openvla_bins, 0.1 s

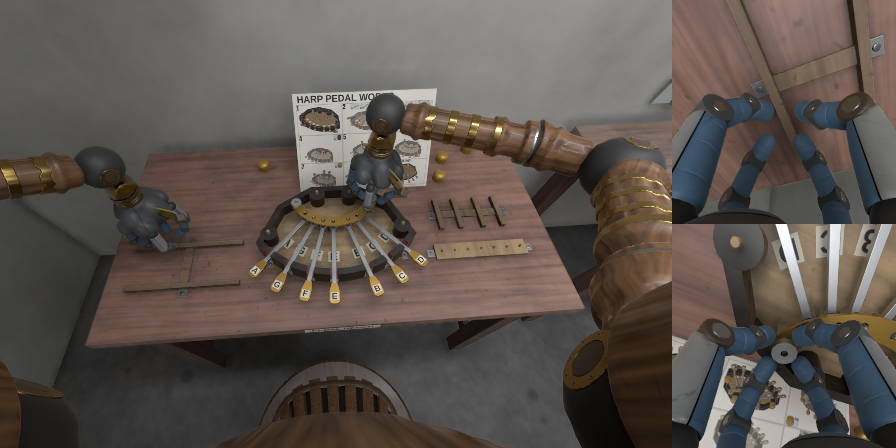R 102 -77 877, 0 53 85, -95 -26 16, 33, tips 0 -26 179, 26 0 179, 0 26 179, -26 0 179. L -460 36 847, 1 52 85, 48 75 -46, 38, tips 0 29 179, 29 0 179, -1 -29 178, -28 0 179. Base. Head -4 58. Camera 818, 0 -53 -85

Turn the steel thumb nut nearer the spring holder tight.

128 128 128 129 108 95 43 128 128 128 128 128 128 128 128 128 128 128 128 128 128 128 128 128 128 50 128 128 128 128 128 128 128 128 128 128 128 128 128 128 128 128 128
